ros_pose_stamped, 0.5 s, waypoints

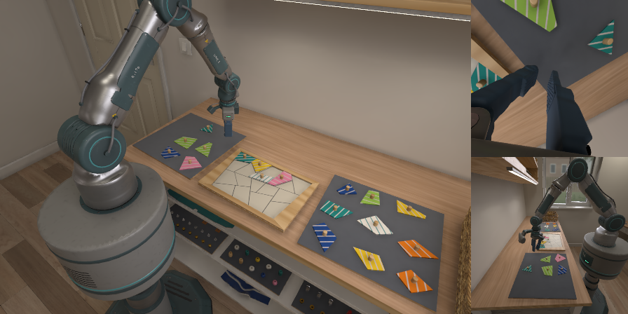R 580 -136 914, 14 7 -99, 89 43 16, 22. Base. Camera -365 -561 1580, 72 30 -62, 38 -93 -1
pose: {position: {x: 0.5799, y: -0.1360, z: 0.9137}, orientation: {x: 0.530, y: 0.844, z: 0.070, w: 0.041}}
gripper: {position: 0.0216}
base: {forward: 0.0000, left: 0.0000, turn_left: 0.000}

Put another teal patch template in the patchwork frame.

pose: {position: {x: 0.6439, y: -0.0292, z: 0.9039}, orientation: {x: 0.767, y: 0.636, z: 0.052, w: 0.062}}
